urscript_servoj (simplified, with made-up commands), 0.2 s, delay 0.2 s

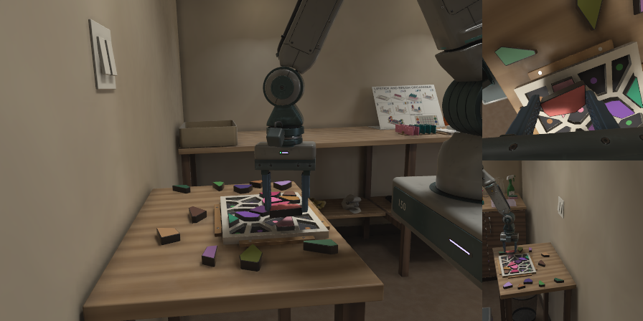R joints -4 22 -9 134 8 26 -90, 414 -28 63, -1 0 -100, 98 -22 -1, 60. Torso joints 496. Base. Camera 494 641 288, 1 -98 -20, -100 0 -3
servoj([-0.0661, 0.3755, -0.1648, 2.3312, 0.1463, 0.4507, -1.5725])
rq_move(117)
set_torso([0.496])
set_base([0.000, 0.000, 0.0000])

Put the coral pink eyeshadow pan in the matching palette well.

servoj([0.1730, 0.4031, -0.0052, 2.2792, 0.0064, 0.4662, -2.1721])
rq_move(134)
set_base([0.000, 0.000, 0.0005])
